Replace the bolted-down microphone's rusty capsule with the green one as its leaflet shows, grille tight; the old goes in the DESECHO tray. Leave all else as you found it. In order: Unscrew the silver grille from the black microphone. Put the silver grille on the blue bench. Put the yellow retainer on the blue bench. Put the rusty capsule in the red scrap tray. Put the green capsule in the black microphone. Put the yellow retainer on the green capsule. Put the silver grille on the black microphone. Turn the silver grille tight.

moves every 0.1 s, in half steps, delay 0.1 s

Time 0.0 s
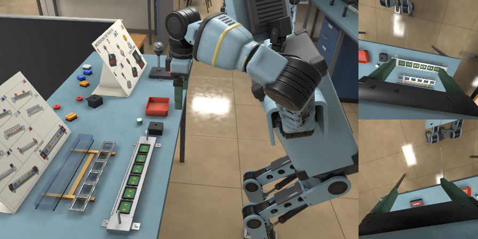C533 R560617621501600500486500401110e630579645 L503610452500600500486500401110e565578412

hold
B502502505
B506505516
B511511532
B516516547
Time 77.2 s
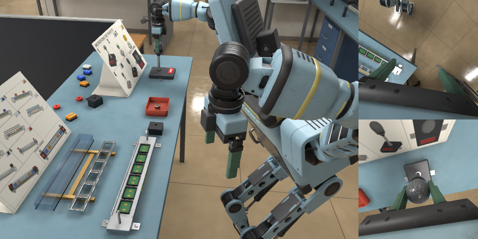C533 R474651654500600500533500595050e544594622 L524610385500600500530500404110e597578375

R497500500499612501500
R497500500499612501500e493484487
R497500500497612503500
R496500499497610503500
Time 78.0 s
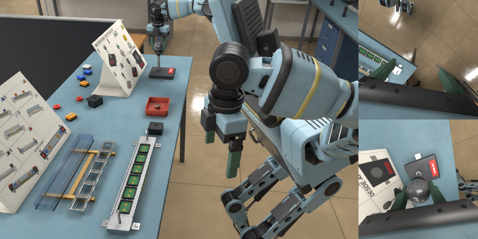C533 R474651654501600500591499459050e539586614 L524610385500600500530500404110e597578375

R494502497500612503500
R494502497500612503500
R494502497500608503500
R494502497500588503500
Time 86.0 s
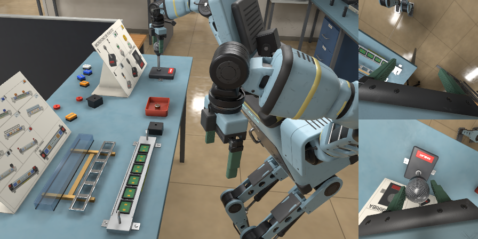C533 R474652654500600500564500423063e538585612 L524610385500600500530500405110e597578375

R503500500501394499500
R503500500501394499500
R500500500503396500500
R500500500503396500500
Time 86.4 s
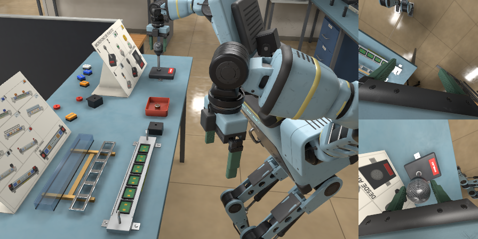C533 R474652654500600500600500492063e542589617 L524610385500600500530500404110e597578375

R500500500501394499500
R501500501501394499500
R500500503501394499500
R500500500501396499500
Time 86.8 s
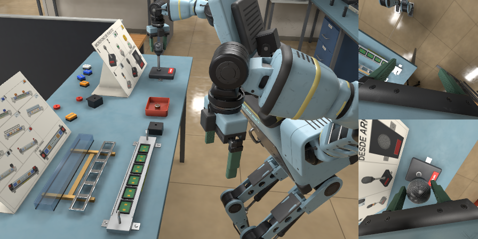C533 R474652654500600500576500564063e544593622 L524610385500600500530500404110e597578375

R500500500501396499500
R500500500501394499500
R500502500501394499500
R500500500501396501500
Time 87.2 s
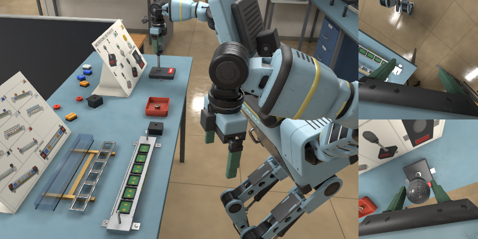C533 R474652654500600500509500600063e545598625 L524610385500600500530500404110e597578375

R503500500500394500500
R501500501501394499500
R500500500501394499500
R500500500501394499500
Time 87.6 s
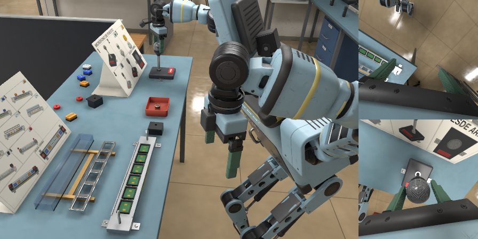C533 R474652654500600500436500577063e546602627 L524610385500600500530500404110e597578375

R500500500501396499500
R500502500503396500500
R500502500503394500500
R501500501501398499500
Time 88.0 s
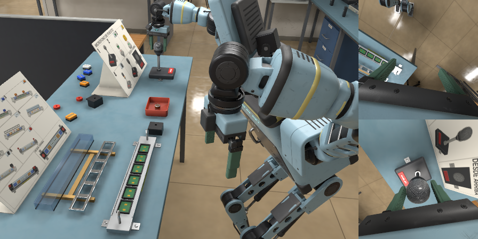C533 R474652654500600500400500509063e547606629 L524610385500600500530500404110e597578375

R500500500501416499500
R500500500500438500475
R500500500500462500500
R500500500500490500460
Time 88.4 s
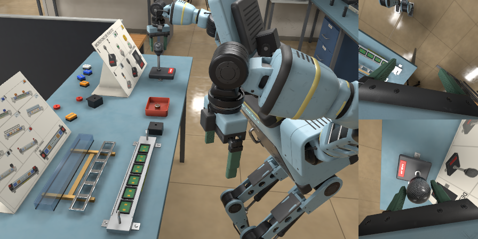C533 R474652654499600500411499454052e546608630 L524610385500600500530500404110e597578375

R501500501500530500490
R501500501499568499490
R501500501499596499490
R500500500499608501500
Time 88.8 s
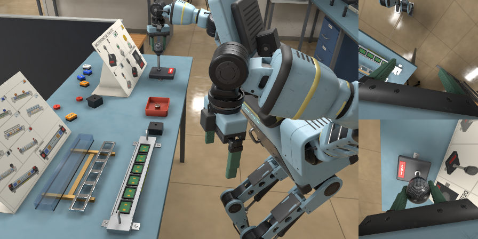C533 R474652654500600500402500483051e546606629 L524610385500600500530500405110e597578375

R500500500499610501500e501488496
R500500500499610501500
R500500500499610501500
R500500500499610501500
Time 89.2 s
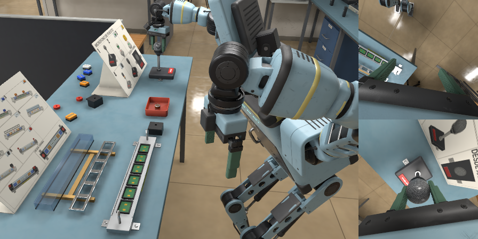C533 R474652654500600500420500560051e546603627 L524610385500600500530500404110e597578375

R500500500499610501500
R497500500499610501500
R497500500497610503500
R497500500497610503500
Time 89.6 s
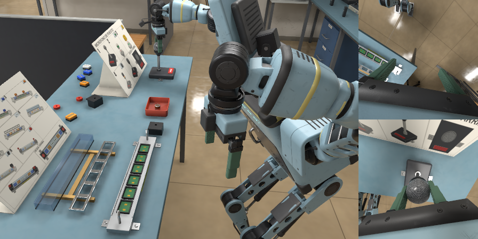C533 R474652654501600500488500599051e545598625 L524610385500600500530500404110e597578375

R497500500499610501500
R497500500499610501500
R497500500497610503500
R497500500497610503500
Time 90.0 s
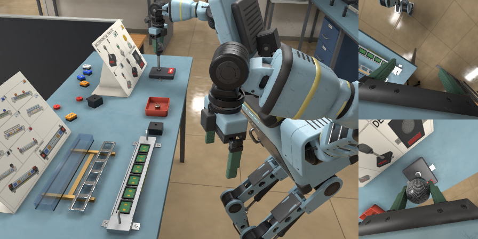C533 R474652654501600501564499576051e544593622 L524610385500600500530500404110e597578375

R497500500497610503500
R496500499497610503500
R496500499497610503500
R496500499499610504500
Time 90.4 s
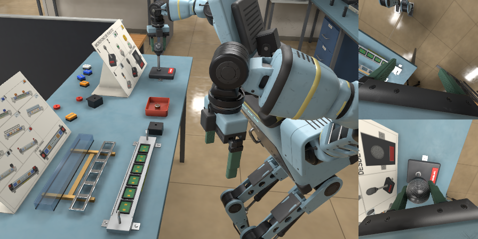C533 R474652654501600500600499506051e541589617 L524610385500600500530500404110e597578375

R496500499499610504500
R496500499499606504500
R496500499499588504500
R496500499500564503500
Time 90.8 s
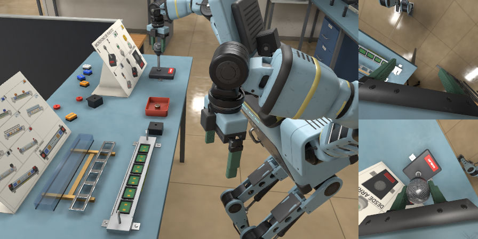C533 R474652654501600500574499433051e538585613 L524610385500600500530500404110e597578375

R496500499500534503500
hold
hold
hold
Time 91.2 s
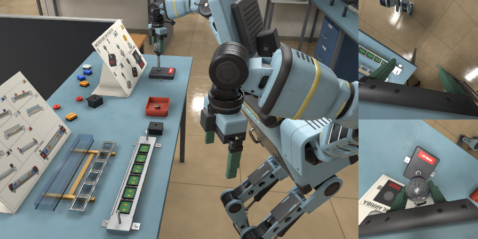C533 R474652654500600499559499419050e537584612 L524610385500600500530500405110e597578375

hold
R500500503
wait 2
R500500503501524501500e501498499
R500500503501550501500
R499502501499564501500
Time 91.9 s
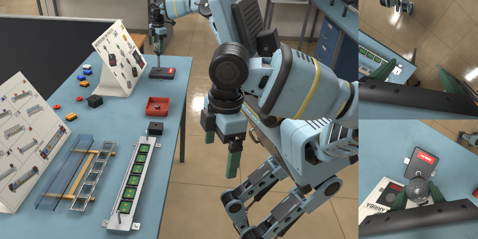C533 R474652654500600500545500411051e537584611 L524610385500600500530500404110e597578375

R499502501499568501500
R499500501501560501500
R500500500501544501500
R500500500500524500500
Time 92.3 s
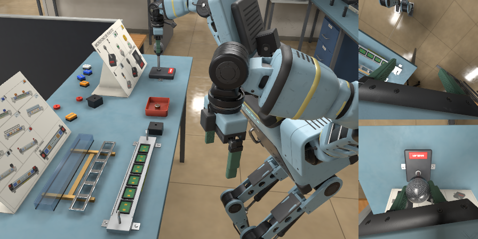C533 R474652654500600499505499400051e534583608 L524610385500600500530500404110e597578375

hold
hold
R499500499501500501522
hold
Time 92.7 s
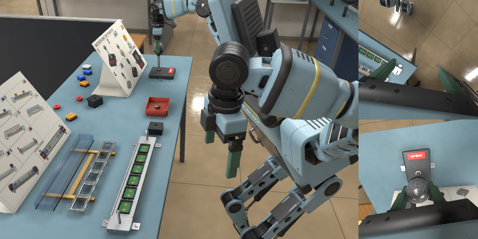C533 R474652654500600500502500400050e534582608 L524610385500600500530500404110e597578375

hold
hold
hold
R501492501
R500482500
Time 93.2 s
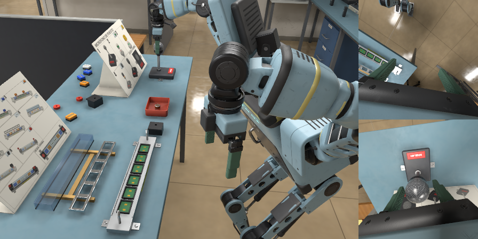C533 R474652654500600500502500400072e534582608 L524610385500600500530500404110e597578375

R500466500
R501454499
R507444496
R513444490500500500504
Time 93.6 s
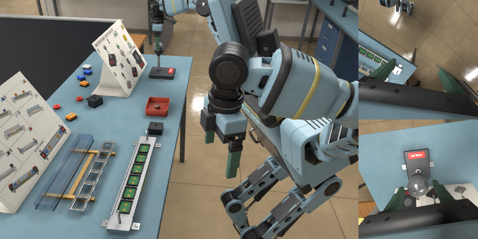C533 R474644654500600500502500400072e535580606 L524610385500600500530500404110e597578375

R533452479e537470489
R553462468499502499504e568464495
R570470457e595466505
R578474451500500500504e612474511
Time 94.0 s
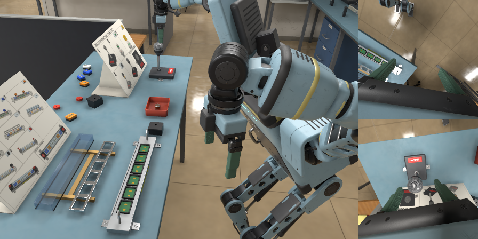C533 R482634649500600500501500400080e549573604 L524610385500600500530500404110e597578375

R577476452e606484508
R570480457e593496509
R551486466e569506513
R533490479e545510514
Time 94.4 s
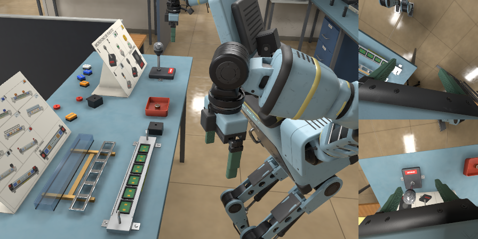C533 R497630638499600500501500400084e569571606 L524610385500600500530500404110e597578375

R516496490e520506509
R504500496e504502504
hold
hold
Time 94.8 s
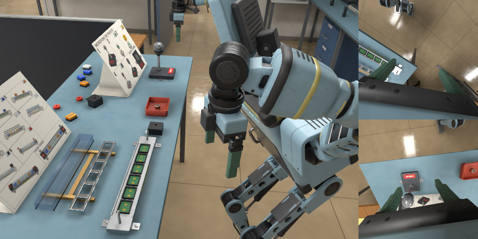C533 R500629636500600500501500400084e572572607 L524610385500600500530500404110e597578375

hold
hold
hold
hold
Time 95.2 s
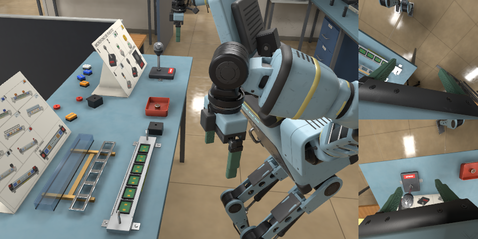C533 R500629636500600500502500400084e572572607 L524610385500600500530500404110e597578375

hold
hold
hold
hold
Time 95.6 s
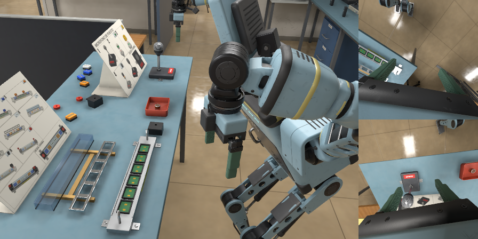C533 R500629636500600500502500400084e572572607 L524610385500600500530500404110e597578375

done
